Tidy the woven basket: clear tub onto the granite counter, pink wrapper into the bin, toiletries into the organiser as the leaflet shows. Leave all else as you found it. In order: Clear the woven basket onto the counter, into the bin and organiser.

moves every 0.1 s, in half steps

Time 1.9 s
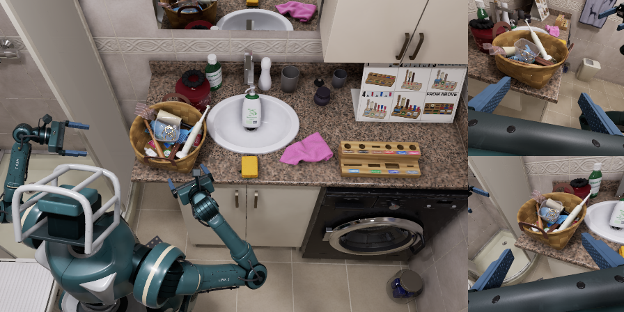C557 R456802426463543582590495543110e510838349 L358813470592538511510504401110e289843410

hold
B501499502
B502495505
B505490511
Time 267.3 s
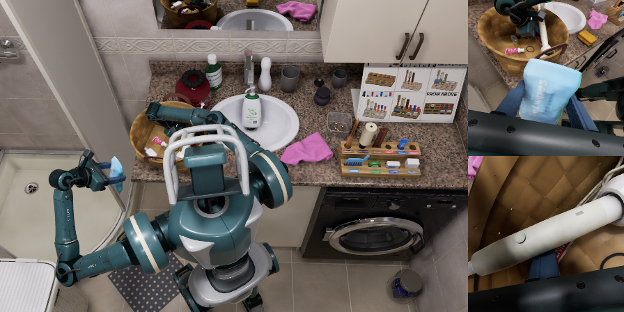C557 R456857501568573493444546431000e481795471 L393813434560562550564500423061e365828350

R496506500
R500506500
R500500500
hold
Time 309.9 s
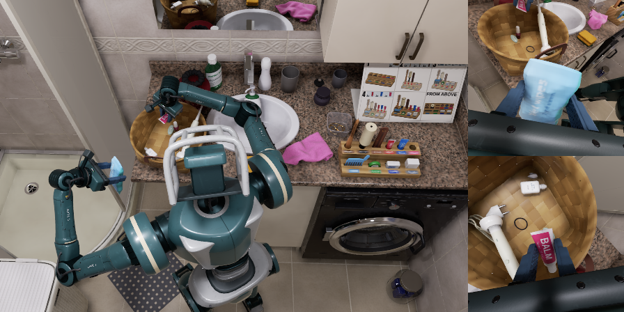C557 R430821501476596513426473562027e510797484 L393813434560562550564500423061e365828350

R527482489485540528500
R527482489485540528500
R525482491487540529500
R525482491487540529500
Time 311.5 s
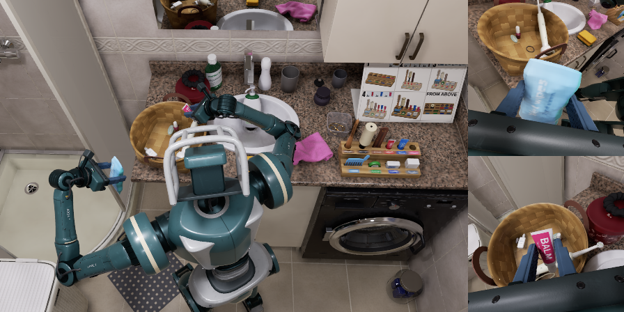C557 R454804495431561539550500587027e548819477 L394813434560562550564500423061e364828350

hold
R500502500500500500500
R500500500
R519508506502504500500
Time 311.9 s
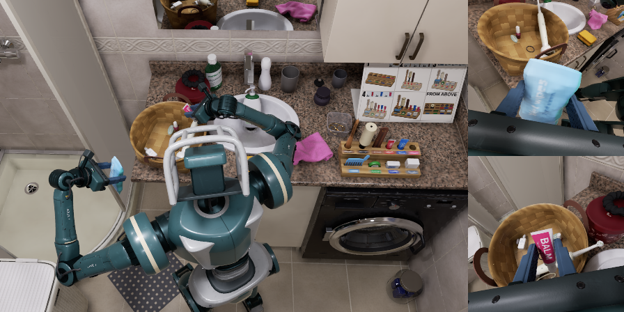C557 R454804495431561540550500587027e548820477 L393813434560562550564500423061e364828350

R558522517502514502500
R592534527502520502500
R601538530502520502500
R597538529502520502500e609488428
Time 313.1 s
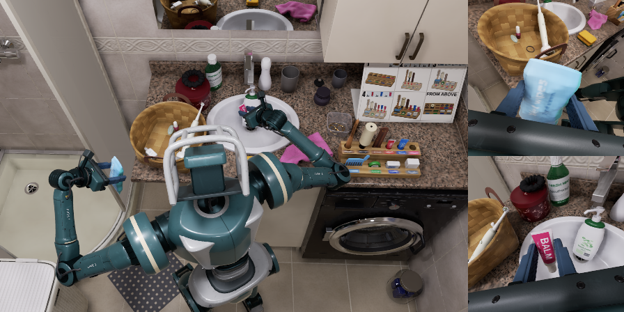C557 R510822509449554567580500561027e589826434 L393813434560562550564500423061e365828350

R617522502504526502500e495550391
R614520493504526502500e488540394
R612516487504524502500e484530395
R613516479506524503500e478524397
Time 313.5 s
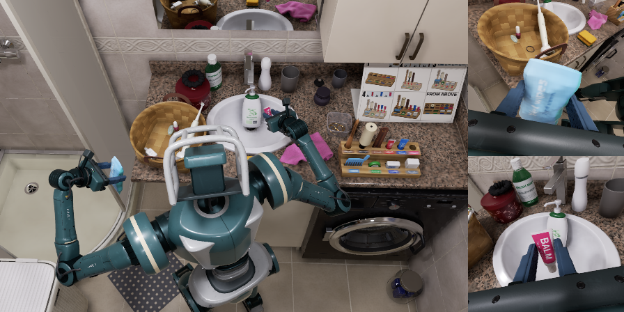C557 R535826508461551577589500545027e588835411 L393813434560562550564500423061e365828350

R612514475506524503500
R608512468506524503500
R603508462504524502500
R596504451504520502500
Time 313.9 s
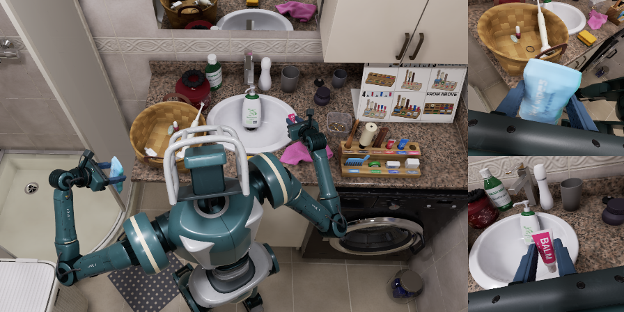C557 R558828500474547584596500529027e582838391 L393813434560562550564500423061e364828350

R587500442504514502500e468488414
R582498435504510500500
R579494429504508500500
R577490424504508500500e448506444
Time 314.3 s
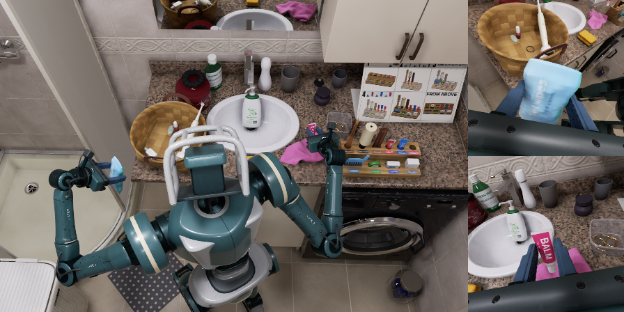C557 R576827485480544587598500522027e575835373 L393813434560562550564500423061e365828350

R575488424504508500500e446514460
R575488424504508500500e456502463
R575488426504508500500
R580490433504508502500
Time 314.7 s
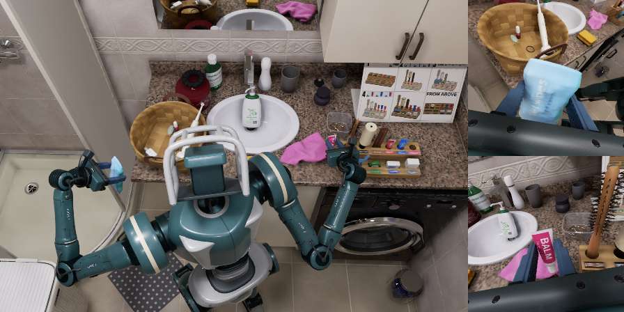C557 R593824469486542590599500516027e565835364 L393813434560562550564500423061e365828350

R587492444502508502500
R595494459500510500500
R602496472498514500500e528494515
R609498482498516500500e536504534
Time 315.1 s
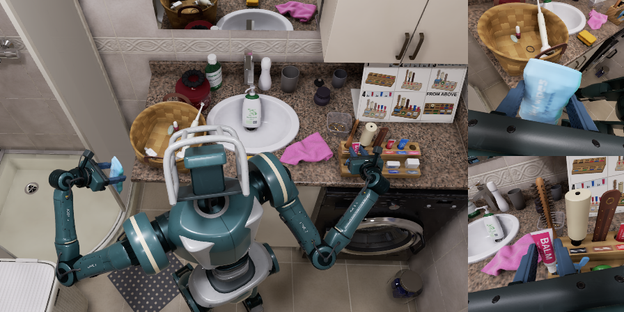C557 R614822461493542591600500507027e568833363 L393813434560562550564500423061e365828350

R612500491498516500500e544496537
R613504495496516502500e551482532
R615506495496516502500
R615510495496514500500
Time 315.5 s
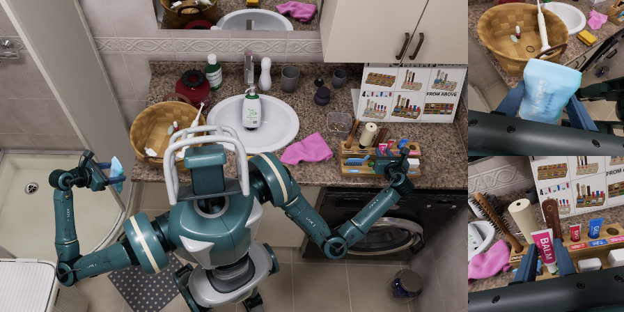C557 R639823459502544590600501497027e579830371 L393813434560562550564500423061e365828350

R613514497498512500500
R613520499498512500500
R613524501498512500500
R613524501496512500500
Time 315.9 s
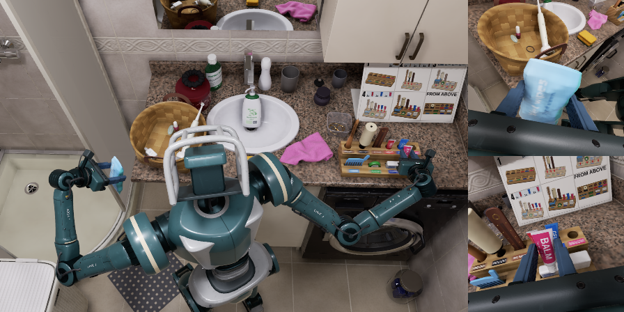C557 R663827459508545589599502490027e590823380 L393813434560562550564500423061e364828350

R611524501496512500500
R574518501
R530508501
hold
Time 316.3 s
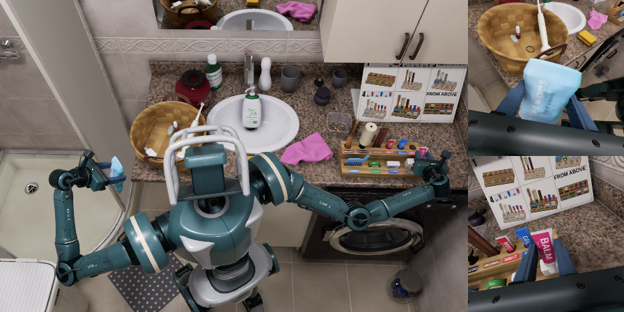C557 R675830459512546588599501486027e597815390 L393813434560562550564500423061e365828350

R500500500
hold
R500502502502500500500
R502498518512500499500
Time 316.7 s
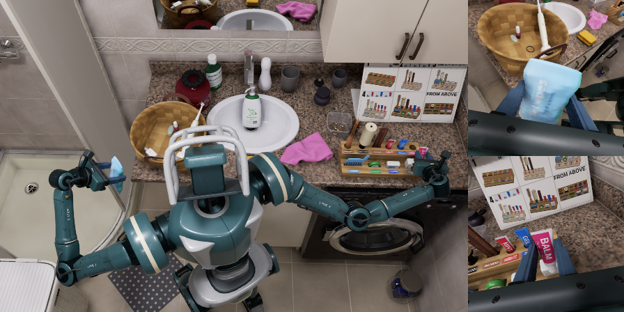C557 R675830459512545589599501485027e597815390 L393813434560562550564500423061e364828350

R506496539525502497500
R506494551531502494500
R506494553533502494500
R506494549533502494500
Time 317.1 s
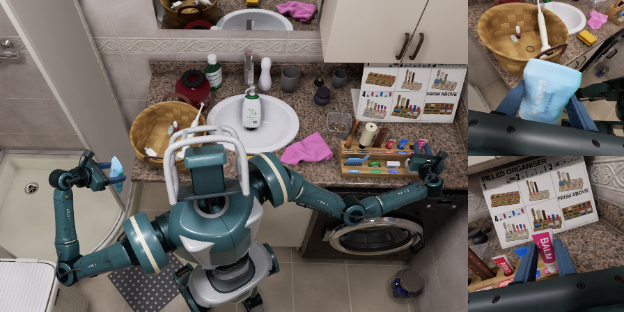C557 R676829470515523596599501485027e596821397 L393813434560562550564500423061e364828350

R507496547531502494500
R506508533523502497500
R502520516510500499500
R500518504
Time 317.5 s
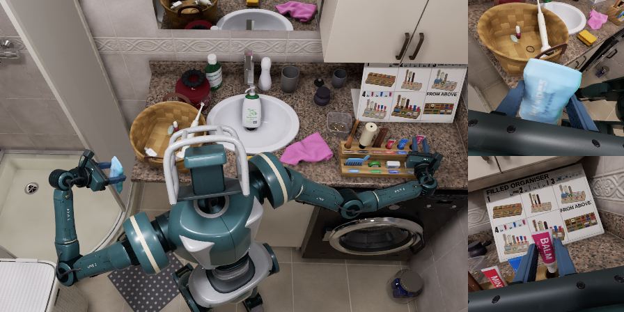C557 R677832477515509598599501485027e595824406 L393813434560562550564500423061e364828350

hold
hold
R500500500
R500504500
R500508498
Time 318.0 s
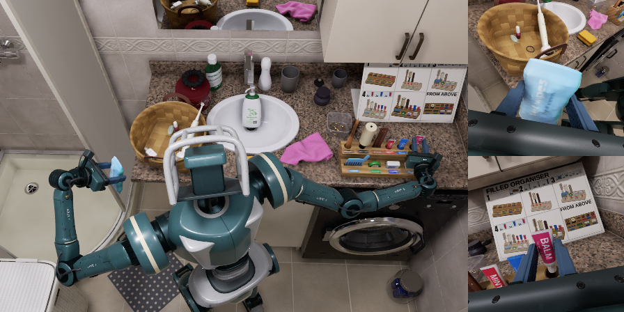C557 R677832477515510598599501485027e595824406 L393813434560562550564500423061e364828350

R500512498
R502512500
R502510502
R500510500
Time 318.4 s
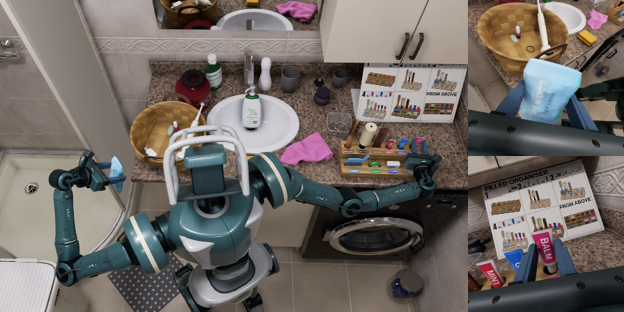C557 R677835477515510598599501485027e596824407 L393813434560562550564500423061e364828350

R500512500
R500512500
R500510500
R500510500
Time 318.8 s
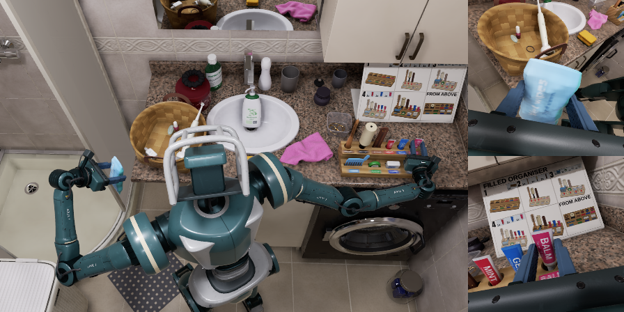C557 R677837476515510598599501485027e596824408 L393813434560562550564500423061e364828350

R500512500500500498500
R500512500
R500510500
R500512500
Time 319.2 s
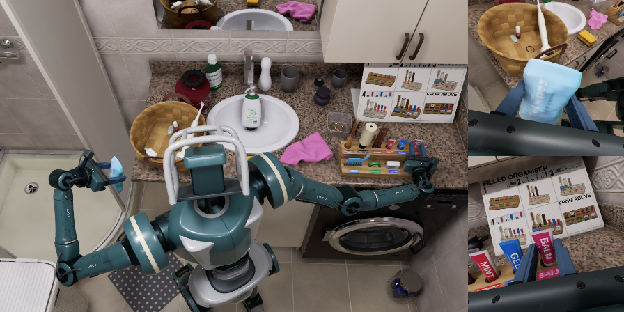C557 R677839477515509598599500485027e596824409 L393813434560562550564500423061e364828350

R500500500
hold
hold
hold
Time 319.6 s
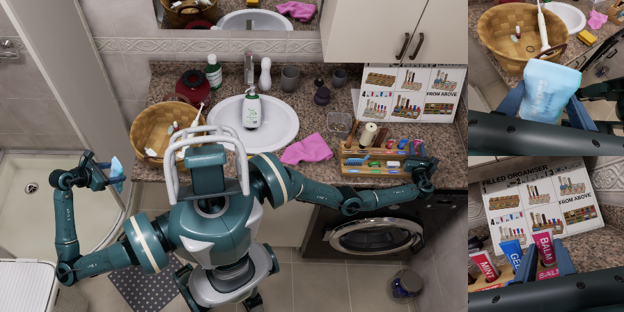C557 R677839477515510598599500485027e596824408 L393813434560562550564500423061e364828350

hold
hold
R500502498
R500506498
R502510500
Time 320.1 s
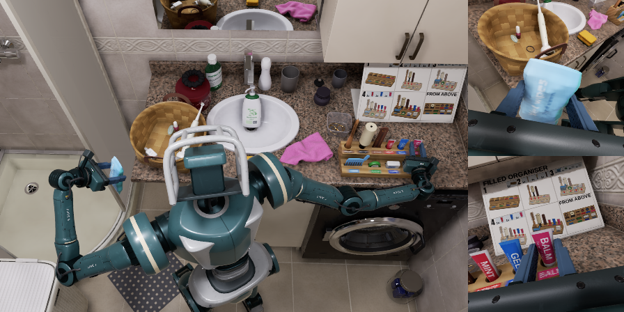C557 R677839476515509598599500485027e596824408 L393813434560562550564500423061e364828350

R502514500
R502502500500500500500
R500502498498500502500
hold
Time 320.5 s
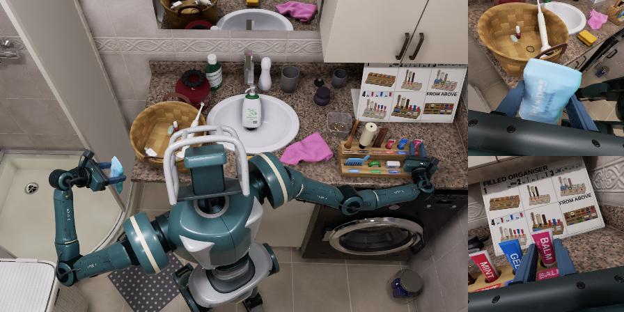C557 R677839477515509598599500485027e596824409 L393813434560562550564500423061e364828350

R500502498
hold
hold
R498502500
R496500502498500500500
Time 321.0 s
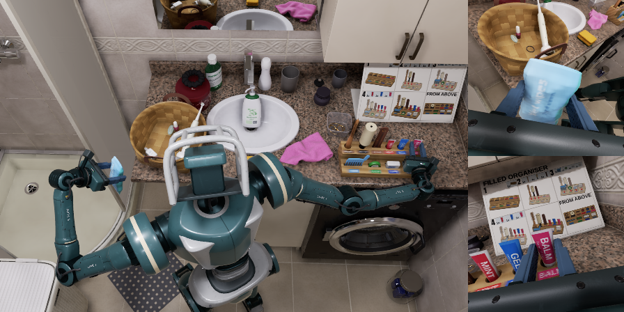C557 R677839477515509598599500485027e596824408 L393813434560562550564500423061e364828350

hold
R498500502
R500500502
hold
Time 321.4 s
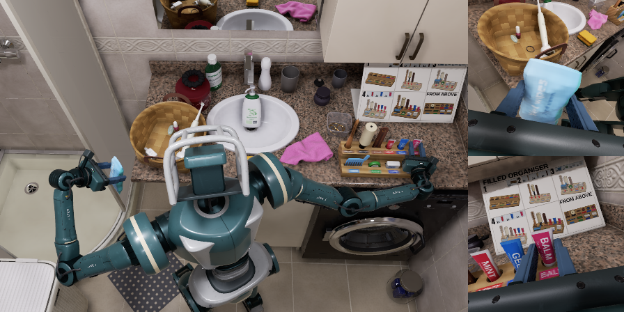C557 R676839477515510598599500485027e595825408 L393813434560562550564500423061e364828350

R500500500
R500502500
R500506500
R500510500
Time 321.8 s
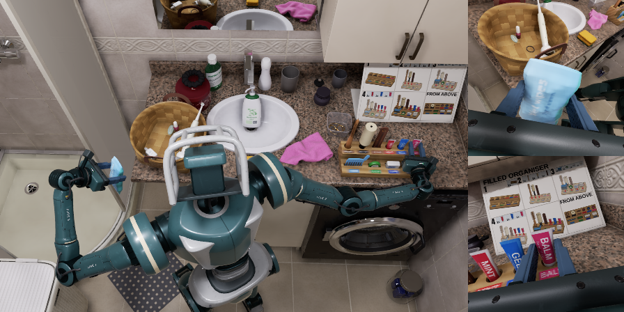C557 R676839477515509598599500485027e595825408 L393813434560562550564500423061e364828350

R500500500
hold
hold
hold
hold
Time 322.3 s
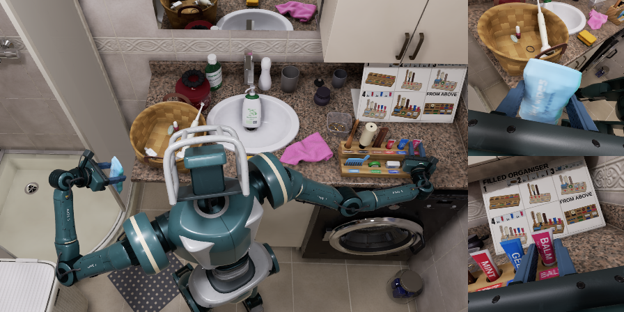C557 R676839477515510598599500485027e595825408 L393813434560562550564500423061e364828350

hold
hold
R500500502502500500500
R502500504
R502504504
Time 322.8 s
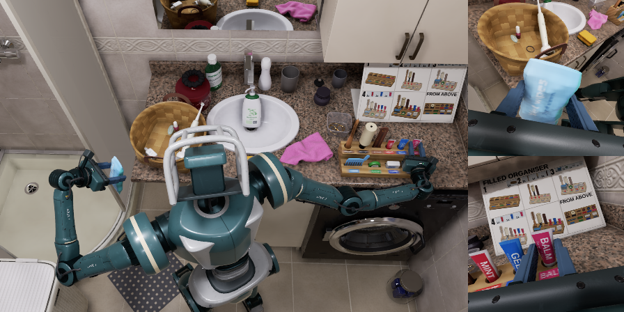C557 R677840478515509598599500485027e595825408 L393813434560562550564500423061e364828350

R500506502
R500510500
R500510500
R500508502
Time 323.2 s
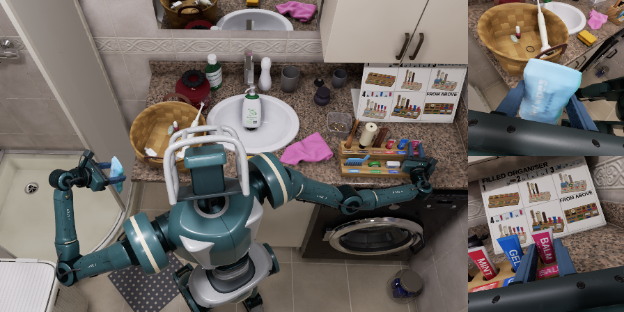C557 R676841478515509598599500485027e596824409 L393813434560562550564500423061e364828350

R500510500
R500510500
R500510500
hold
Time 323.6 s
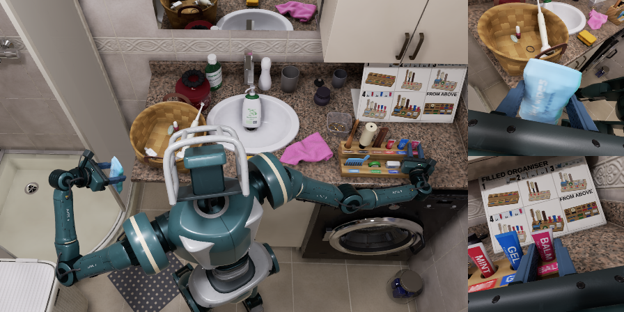C557 R676843478515508599599500485027e596824410 L393813434560562550564500423061e364828350

R500500500
hold
hold
hold
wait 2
